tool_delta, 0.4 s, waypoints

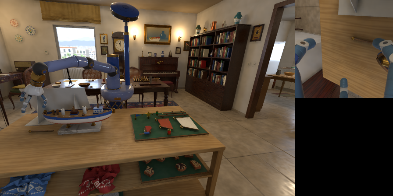R -719 315 789, -46 89 1, 86 44 -27, 120, tips 0 -68 147, 59 34 147, -58 34 147. Base. Camera 507, 1 31 95, 100 -2 0

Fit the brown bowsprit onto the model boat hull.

R516521462494506574470t500510500i483490500m516490500 B500500500
